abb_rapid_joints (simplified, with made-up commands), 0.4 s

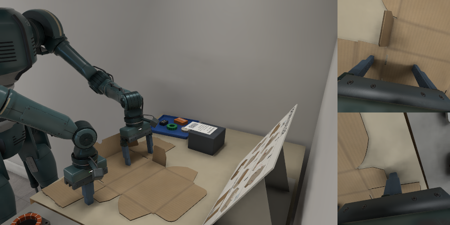R joints 87 34 -124 81 -86 55 -110, 496 -226 862, 0 0 -100, -41 -91 0, 0. L joints 47 8 -53 68 37 -85 19, 544 45 866, 17 -7 -98, -40 -92 0, 104. Torso joints 489. Base. Camera 896 -818 1408, -25 89 -37, 96 28 3
T_ROB_R: MoveAbsJ [87.3,34.4,-123.7,81.3,-86.4,55.0,-109.6], v10, fine, tool0;
T_ROB_R: g_MoveTo 0.0;
T_ROB_L: MoveAbsJ [46.8,7.9,-53.0,67.7,36.5,-84.8,19.2], v10, fine, tool0;
T_ROB_L: g_MoveTo 104.4;
Set_torso [489.0];
Set_base [0.0,0.0,0.0];

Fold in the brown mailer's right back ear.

T_ROB_R: MoveAbsJ [86.9,32.9,-123.1,79.8,-85.7,55.5,-109.7], v30, fine, tool0;
T_ROB_L: MoveAbsJ [46.4,7.6,-53.2,66.2,36.5,-83.4,18.7], v20, fine, tool0;
Set_torso [488.1];
Set_base [-0.1,0.1,0.0];
